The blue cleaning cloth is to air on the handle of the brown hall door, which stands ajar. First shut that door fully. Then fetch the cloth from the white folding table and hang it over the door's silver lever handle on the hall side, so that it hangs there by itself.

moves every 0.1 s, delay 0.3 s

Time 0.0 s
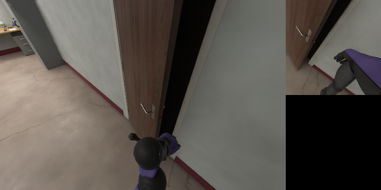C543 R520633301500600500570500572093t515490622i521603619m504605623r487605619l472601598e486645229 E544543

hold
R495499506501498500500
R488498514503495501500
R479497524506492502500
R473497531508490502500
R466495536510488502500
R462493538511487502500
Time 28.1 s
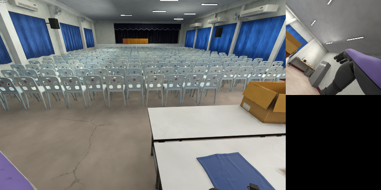C525 R640623283587541472539409487093t515490622i521604619m504605623r488605619l472602598e510643275 E618525

B488522508
B490518507
B492513505
B495509503
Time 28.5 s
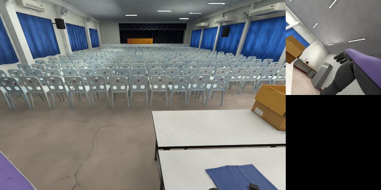C525 R640624283587541472539409487093t515490622i521604619m504605623r488605619l472602598e510643274 E618525

hold
hold
hold
hold
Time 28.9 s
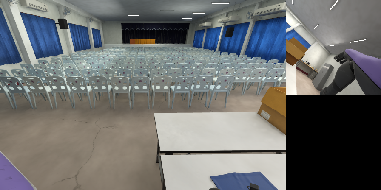C525 R640624283587541472539409487093t515490622i521604619m504605623r488605619l472602598e510643274 E618525

hold
hold
hold
E496502
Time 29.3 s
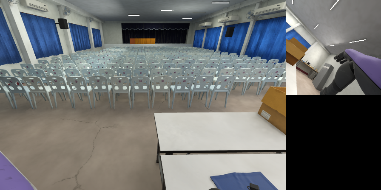C525 R640624283587541472539409488093t515490622i521604619m504605623r488605619l472602598e510643275 E618525

E478509
E448521
E413535
E382547
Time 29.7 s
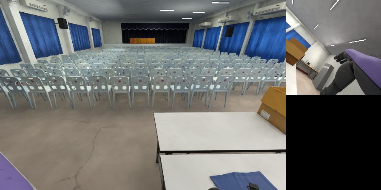C525 R640624283587541472539409488093t515490622i521604619m504605623r488605619l472602598e510643275 E618525

E363555
E359556
E372552
E398541
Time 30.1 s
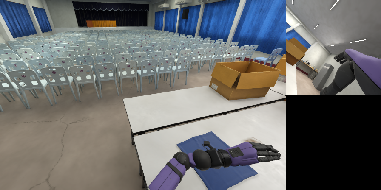C532 R618620320591541497541409499093t515490622i521604619m504605623r488605619l472602598e495640276 E602531

E435526
hold
hold
hold
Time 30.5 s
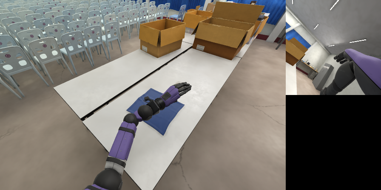C545 R545614371578541548535409522093t515490622i521604619m504605623r488605619l472602598e467633266 E568545

hold
hold
hold
R499498505501496501500
R497496511502492503500
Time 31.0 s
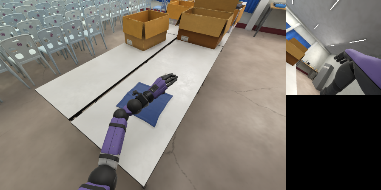C547 R534614374574541553533409525093t515490622i521604619m504605623r488605619l472602598e464633264 E564547

R496493516503489505500
R493492520503486506500
R490491521503484506500
R488491520502482506500
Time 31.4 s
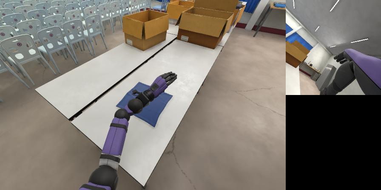C547 R533613377569542559534409525093t515490622i521604619m504605623r488605619l472602598e465633263 E564547

R486491518501481507500
R484491516500481507500
R482492512499481507500
R481494509498481506500
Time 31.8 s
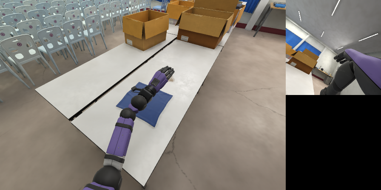C547 R528609386550545574535412530093t515490622i521604619m504605623r488605619l472602598e468632263 E564547

R480497505496481506500
R480499501494481505500
R480502496493482505500
R480505491491483504500
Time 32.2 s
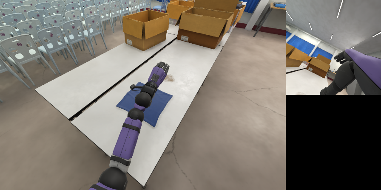C547 R519607391525551583534416541093t515490622i521604619m504605623r488605619l472601598e473632262 E564547

R481509486489484503500
R483512481487485502500
R488517476485487501500
R491520471483489499500
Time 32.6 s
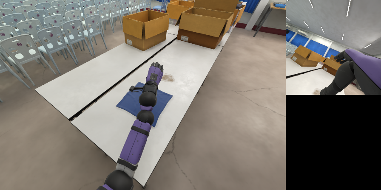C547 R511608390505559581528422556093t515490622i521604619m504605623r488605619l472601598e479632260 E564547

R497523467482491497500
R502525463482492496500
R508527460482495495500
R512527458482497494500
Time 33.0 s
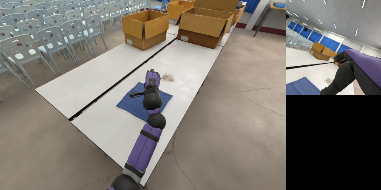C547 R505616378491576564516437576093t515490622i521604619m504605623r488605619l472601598e485632257 E564547

R514525462483499493500
R515520467486500493500
R513515474489501494500
R510511480492501496500
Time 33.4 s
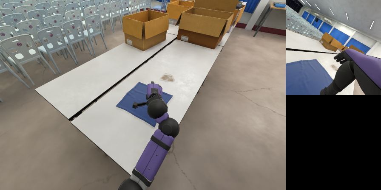C547 R509627361494590544507456590093t515490622i521604619m504605623r488605619l472601598e491632254 E564547

R506506489
hold
hold
hold
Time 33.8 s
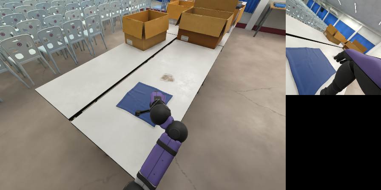C547 R513632351501595533505467594093t515490622i521604619m504605623r488605619l472601598e494631252 E564547

hold
R500511505496498500500
R499523511492496500500
R499534518489494499500
R499540521488493499500
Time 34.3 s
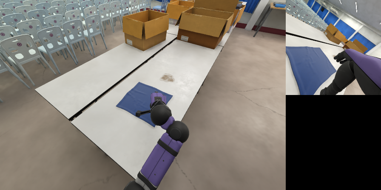C547 R514633350501595531505469595093t515490622i521604619m504605623r488605619l472601598e494631252 E564547

R499545521487492499500
R499546520487493500500
R499542514489495499500
R499536508492497499500
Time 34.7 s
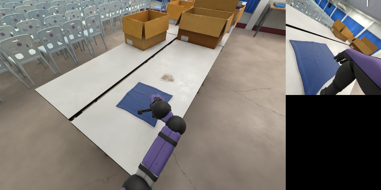C547 R514645356500598518498482598093t515490622i521604619m504605623r488605619l472601598e495628256 E564547

R500529502495499499500
R500521501497500499500
R500511500
R500504500
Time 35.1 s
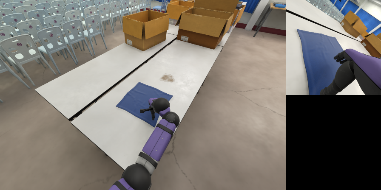C547 R513662361500600502490498599093t515490622i521604619m504605623r488605619l472601598e494623262 E564547

hold
hold
hold
R500501500
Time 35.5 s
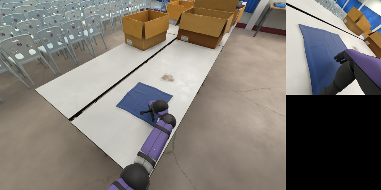C547 R513668362500600500489500599093t515490622i521604619m504605623r488605619l472601598e492623262 E564547

R500504500
R500506500
R500506500
R500506501
R500506501
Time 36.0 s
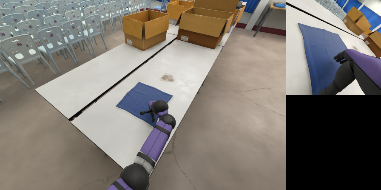C547 R513669362500600500490500599093t515490622i521604619m504605623r488605619l472601598e492624262 E564547

R500506501
R500506500
R500506500
R499506500
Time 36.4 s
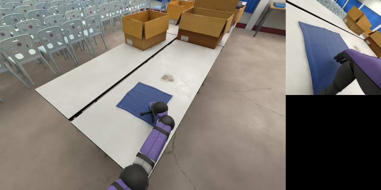C547 R513671362500600500490500599093t515490622i521604619m504605623r488605619l472601598e492624262 E564547

R500506500
R500506500
R500506500
R500506500
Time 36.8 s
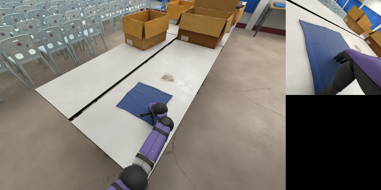C547 R513673362500600500490500599093t515490622i521604619m504605623r488605619l472601598e491625262 E564547

R500508499
R500500499
R499499498
Rt499502501
